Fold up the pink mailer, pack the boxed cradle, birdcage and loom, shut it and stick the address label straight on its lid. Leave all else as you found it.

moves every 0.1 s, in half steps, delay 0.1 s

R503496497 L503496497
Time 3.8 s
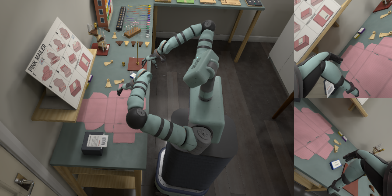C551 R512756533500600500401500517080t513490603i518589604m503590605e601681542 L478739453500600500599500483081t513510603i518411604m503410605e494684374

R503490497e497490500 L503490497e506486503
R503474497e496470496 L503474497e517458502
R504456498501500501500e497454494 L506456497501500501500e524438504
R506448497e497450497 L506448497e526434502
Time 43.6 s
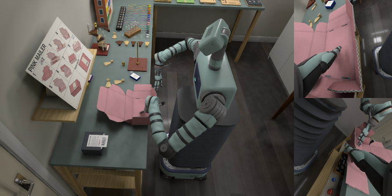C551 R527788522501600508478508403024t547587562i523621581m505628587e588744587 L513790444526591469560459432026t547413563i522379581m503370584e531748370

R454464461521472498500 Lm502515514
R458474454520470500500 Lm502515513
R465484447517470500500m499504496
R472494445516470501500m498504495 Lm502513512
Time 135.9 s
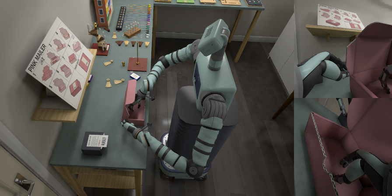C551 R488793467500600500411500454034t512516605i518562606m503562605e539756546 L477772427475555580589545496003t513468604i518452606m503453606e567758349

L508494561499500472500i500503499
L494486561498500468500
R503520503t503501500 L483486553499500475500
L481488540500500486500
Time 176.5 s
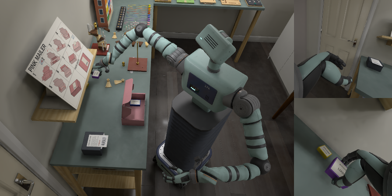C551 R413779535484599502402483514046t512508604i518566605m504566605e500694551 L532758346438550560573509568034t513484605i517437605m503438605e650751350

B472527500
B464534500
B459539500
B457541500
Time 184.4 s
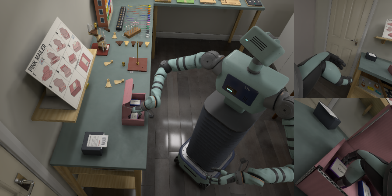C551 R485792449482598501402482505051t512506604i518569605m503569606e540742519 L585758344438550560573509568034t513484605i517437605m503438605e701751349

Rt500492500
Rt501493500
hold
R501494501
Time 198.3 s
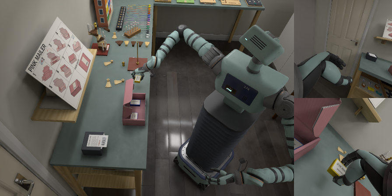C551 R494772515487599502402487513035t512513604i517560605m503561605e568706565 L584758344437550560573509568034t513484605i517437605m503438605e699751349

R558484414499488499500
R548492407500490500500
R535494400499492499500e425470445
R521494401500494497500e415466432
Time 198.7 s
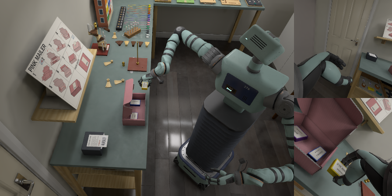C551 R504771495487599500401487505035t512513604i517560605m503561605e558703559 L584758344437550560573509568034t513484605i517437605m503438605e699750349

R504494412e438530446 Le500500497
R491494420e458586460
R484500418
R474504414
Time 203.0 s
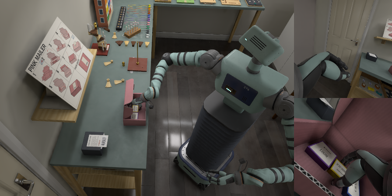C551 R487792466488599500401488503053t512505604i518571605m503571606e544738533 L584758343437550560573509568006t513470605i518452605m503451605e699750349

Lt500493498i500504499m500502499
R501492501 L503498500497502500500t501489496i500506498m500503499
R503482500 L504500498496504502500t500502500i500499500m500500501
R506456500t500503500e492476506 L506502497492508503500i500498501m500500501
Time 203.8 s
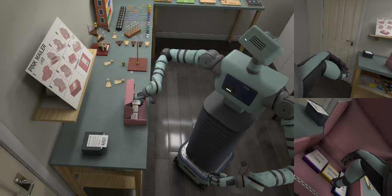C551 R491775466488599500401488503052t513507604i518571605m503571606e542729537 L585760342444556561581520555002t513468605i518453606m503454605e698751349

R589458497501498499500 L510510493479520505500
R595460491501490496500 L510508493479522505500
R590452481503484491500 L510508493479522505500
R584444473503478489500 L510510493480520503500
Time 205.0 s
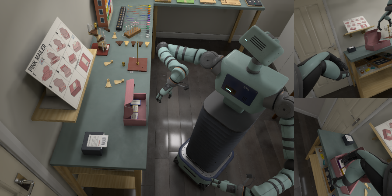C551 R534742447507600507412509454051t513507604i518571605m503571606e532712526 L590767337463576553591540506002t513468605i518453606m503454605e691752348

hold
hold
hold
L501498501
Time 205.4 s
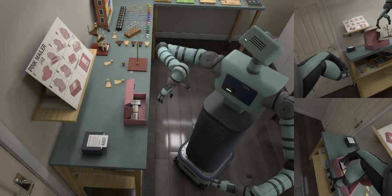C551 R535741447508599507413510453051t513507604i518571605m503571606e531711525 L591767337463576553591540506002t513468605i518453606m503454605e691752348

hold
L503498503
R503498500 L504496504
L504496501
R501498501
hold
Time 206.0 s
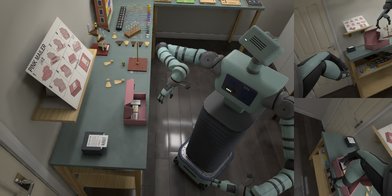C551 R535742447508599507413511453051t513507604i518571605m503571606e531711525 L591767337463576553591540506002t513468605i518453606m503454605e691752348

B500500499
B503498491
B509494477
B515490461
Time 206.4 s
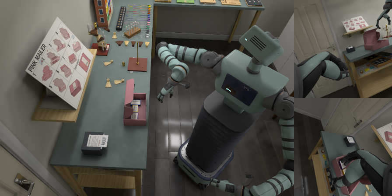C551 R534741449508599507412510454051t513507604i518571605m503571606e531712526 L588767338464576554591541504002t513468605i518453606m503454605e689752348

B520487448
B524485439
B526484434
B525484434
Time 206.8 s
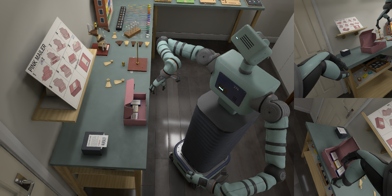C551 R520742469510599505405511472051t513507604i518571605m503571606e534712547 L552768350475576560591540486002t513468605i518453606m503454605e653752340

B523485439
L507494504 B520487448
B515490461
B509494476
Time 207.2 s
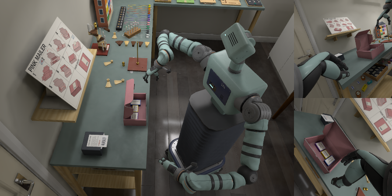C551 R514742487510599503401511487051t513507604i518571605m503571606e539711561 L527768365485576563588540473002t513468605i518453606m503454605e628752339

B504497489
B505499488
B511499475
B519497459
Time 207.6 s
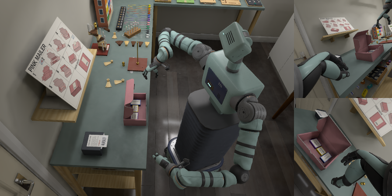C551 R514741495510599503401510493051t513507604i518571605m503571606e542711567 L519767371488576564585541467002t513468605i518453606m503454605e613752340

B525495446
L489502503500500500500 B528494437
B529494434
R504496504500500500500 B529494435
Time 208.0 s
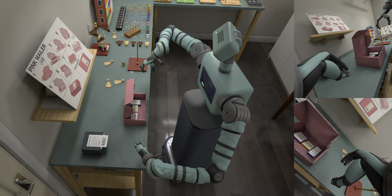C551 R508742510511599501401511509051t513507604i518571605m503571606e549712576 L494768388499576565579541454002t513468605i518453606m503454605e589752341

B527495440
L508494500 B522496450
B516497464
B509498479
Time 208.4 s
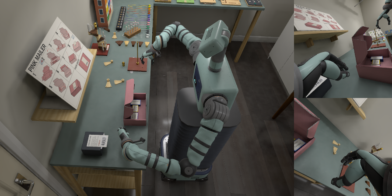C551 R508742529511599499404511527051t513507604i518571605m503571606e561711588 L472768411510576564570541441002t513468605i518453606m503454605e553752349

hold
hold
hold
hold
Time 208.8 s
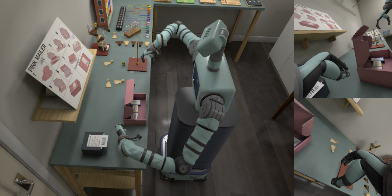C551 R510741530511599499405511528051t513507604i518571605m503571606e562711588 L472767413511576564569541440002t513468605i518453606m503454605e551752350

hold
hold
hold
hold
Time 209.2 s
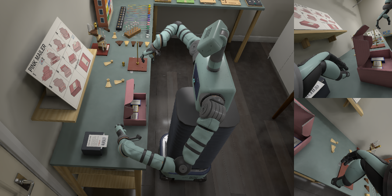C551 R508742530511599499405511528051t513507604i518571605m503571606e562711588 L471768413511576564569541440002t513468605i518453606m503454605e550752350

hold
R484488473499494499500m500499500 L500500506497504503500
R464480448497486494500t500509500i500495500m500497499 L495504511496508507500
R449474432498480493500t500503500i500498500m500498500 L488510519493514513500
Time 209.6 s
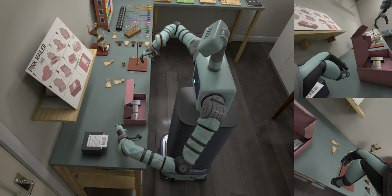C551 R505740525513599499404513523049t513508604i518570605m503571605e554712584 L471768414511577563566541437002t513468605i518453606m503454605e549752351

R443470423496480493500t500507500i500496500m500497500e408510440 L486514529489520517500
R443470418496480493500t501516498i500489499m500493499e412510435 L485518533486524520500
R447474416496478493500t499499500i500499500m500499500e419506428 L485518536485524522500
R453480413496480496500i500502500e428510422 L485516538483524523500
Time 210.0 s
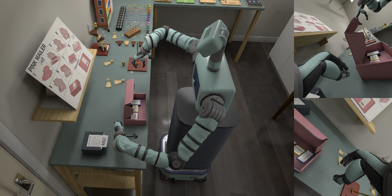C551 R492734507520598499402520507031t514520604i518562605m503565605e534712570 L467773421509584553547543423002t513468605i518453606m503454605e541753359

R457486409496482496500i500506500e435512418 L485516538483526523500
R460496406496484496500t500496500m500501500e442514414 L485518536486526523500
R461502405496484496500e450518411 L484520537486524523500
R464502405496484496500e457518409 L487520543485524522500
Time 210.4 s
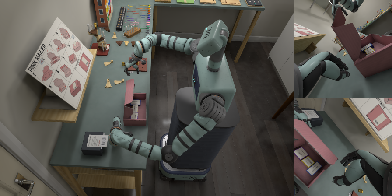C551 R482733486525597500403525494044t513511604i518568605m503568605e521714551 L463778429503591542524540412002t513468605i518453606m503454605e533751368

R467502404496486496500e464518405 L490520551486524520500
R468504406496488499500e473518404 L498520559490516516500
R475506407496490499500e481514407 L508520566493510510500
R490512410497494500500e488512414 L514518566
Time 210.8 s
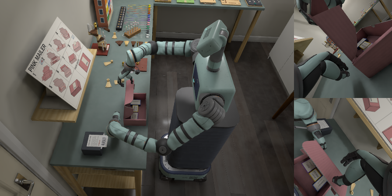C551 R475734468528596500405528485044t513511604i518568605m503568605e515716535 L461783440498594535508535407002t513468605i518453606m503454605e529751375

R500516417e494512425 L515516559
R507520440 L511510544
R513524466497500503500 L509504528
R522520488497500511500 L509500514
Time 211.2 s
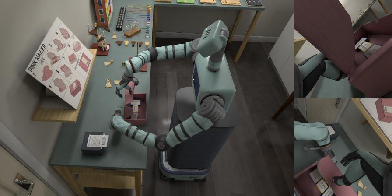C551 R475739451528596500405527483044t513511604i518568605m503568605e514718519 L464787451498594534506535406002t513468605i518453606m503454605e529754383

R537514499498500523500 L509498505
R548514502499500530500 L510496501
R554516502501500534500 L513496501
R557518502499500535500e512536520 L513496501
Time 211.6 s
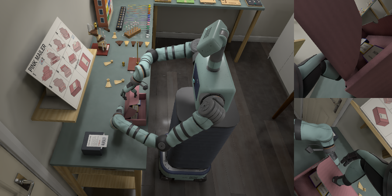C551 R483743451510600500402510483044t513511604i518568605m503568605e515723523 L465787452497594534506534406002t513468605i518453606m503454605e529754382

R554520502499500535500e513538515 L511496500
R548526502501500537500 L511498500
R545532502501500537500 L508496500
R544538501499500535500t500498500
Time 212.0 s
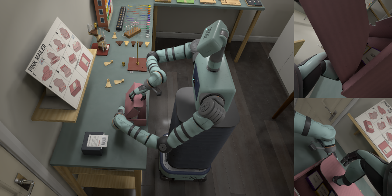C551 R494749451478597500404478483043t513512604i518568605m503568605e519732526 L467787452497594534506535406002t512468605i518453605m503454605e531756380

R541540501501500534500t499498501 L504498501
R541542501502500535500t500498501
R538544501501500537500
R528546502501500534500e513522498
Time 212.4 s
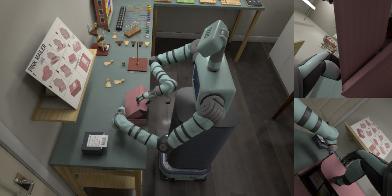C551 R502758451452588499414452483045t512510605i518568605m503568605e523742526 L467787452498594535506535406002t512468605i518453605m503454605e531756380

R516546501501500528500e506508497
R493534502500500517500i500499500e494490500
R475522501500500500500t500506499i500495500m500498500e485474505
R469516501501500482500t501513498i500491499m500496499e482466507 Lt500501499
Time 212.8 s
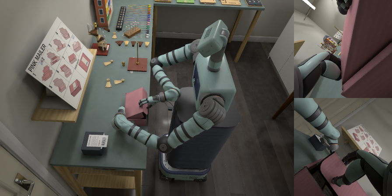C551 R501766451441581500420442483046t513509605i518567605m503568605e523741526 L467787452498594534506535406002t512468605i518453605m503454605e531756380

R472510501501500470500t501519497i500488499m500494499e482464510
R482516502499500472500t501512498i500493499m500497499e487472510 Li500501500
R492522503500500477500t500506499i500496500m500499500e494484506
R500524503501500490500t499503500i500498500e501498501
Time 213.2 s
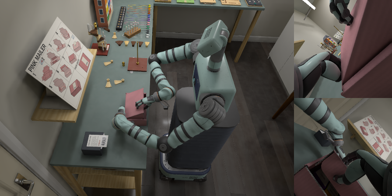C551 R497770451458591499411458483036t514514604i518563605m503563604e520736528 L467787452498594534506535406002t512468604i518454606m503454605e531756381

R507522501500500503500e506510497 Lt501500501
R506514500502500504500t499503500i500498500
Rt499503500i500499501m500501501 Li500500499
hold
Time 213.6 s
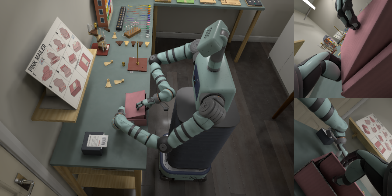C551 R498773451456590500412456483041t513511605i517564605m503564604e521738528 L467787452498594534506534406003t513469605i518454606m503454605e531755381

Rt498503499i501500500
Lt501499500
hold
R501498501500500497500t499502500 Li500499501
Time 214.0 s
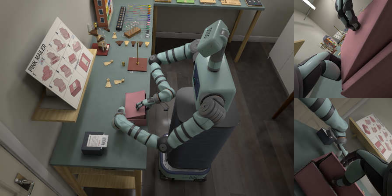C551 R498773451456590500412456483044t513508604i518565605m503565605e521738527 L467787452498594535506535406002t513468605i518454604m503454605e531755381

R504496501500500492500t500501501i499500501
R506496503501500482500t500500501i499501501m500501500
R509494503501500473500t499500500i500501500m500501500
R513494501501500467500t499501500i500501500m500501500e493484507
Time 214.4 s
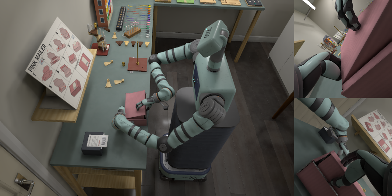C551 R500773451468595500407468483049t513506605i517568606m503568606e521737528 L467787452498594535506535406002t513468605i518453605m503454605e531756380

R516498501501500465500t500499500i500502500m500502500e492484506
R517506502501500465500t500493500i500510500m500510500e496490507 Lt499500500
R514518503499500466500i500512499m500511499
R510522501499500475500t500496500m501510499
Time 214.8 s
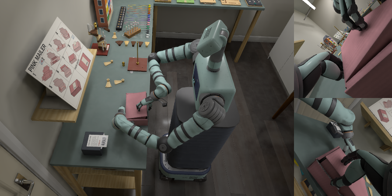C551 R503774451490600500402491483058t513503605i517574606m503574606e520735529 L467787452498594535506535406002t513468605i518453605m503454605e531756380

R507520501500500486500i500503500m501507499
R504514501i500499500
R503508500
Ri500498500m500501500
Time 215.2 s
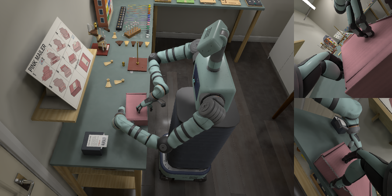C551 R504778451499600500401499483067t513501605i517579605m504581604e521736530 L467787452498594534506535406002t513468605i518453605m503454605e531756380

Rm500501501
Rm500500501
Ri501497500m500499501
Rm500499501
hold
R503502500m500498502
R503500500t500504500i500493500m500494501 L496492496t500505500i500495500m500495500
R503496500t500510500m500488501 L487484488t500511500i500490500m500489500
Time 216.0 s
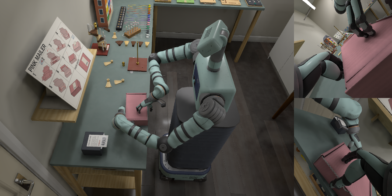C551 R504778451499600500401499483065t513501605i518576605m503580605e521736530 L467787452498594534506535406002t513468605i518453605m503454605e531756380

R503488500t500510500i499494500 L485472466i500490500
R503474500t500509500i500494500m500489500 L487454438
R500464506500494500500t500502500i500495500m500500499 L493442421501496501500
R495460514500486500500t500513498i500487499m500497499 L495444415503490503500
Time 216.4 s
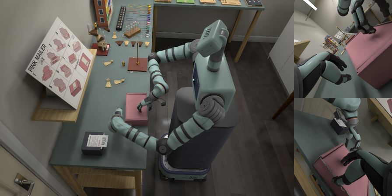C551 R504774451500600500402500481043t513511605i518567605m503568605e520734531 L464778439497594535508535407023t512478605i518443605m503443605e530751372

R489468526500480500500t499502500i500499500m500498500 L498456424506482506500
R484482531500474500500t500508499i500495500m500494500 L500472442509474508500
R482492536500470500500t500496500i500505500m500499500 L501484459509468511500
R482494536500470500500i500503500 L502492469509466511500
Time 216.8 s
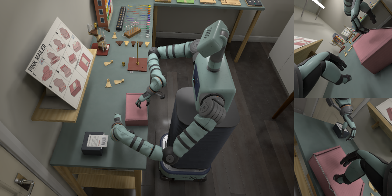C551 R500769458500600500407500463033t513517604i518562605m503564605e521730542 L462771425484591538522541412024t513478605i518442605m503443605e539753361

R484494537500470500500 L504496473512466511500
R482494536500470500500 L505496474512466511500
R484494534500468500500 L504496473512468511500
R484494534499470501500 L504498473510468513500
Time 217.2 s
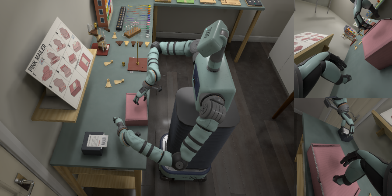C551 R497769464500600500417500444039t513513604i518565605m503566605e524728550 L462771420469587539538549422024t513478605i518442605m503443605e548758358

R482496536499470501500 L504498476510466513500
R482496536500470500500 L504496476512466511500
R484494534500470500500 L504496476510468510500e546536522
R482494533500470500500 L502498474509468511500
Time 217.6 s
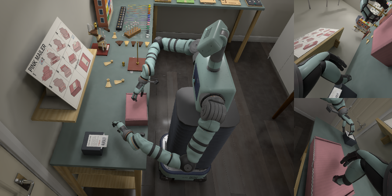C551 R493768472500600499432499427040t513513604i518565605m503566605e529725560 L462770414452580536552559438024t513478605i518442605m503443605e559764358

R481494534500470500500 L502498474510466513500
R482494536500470500500 L504496476510466513500
R484494534500468500500 L504496476509466511500
R484496534500468500500 L502498474509466511500
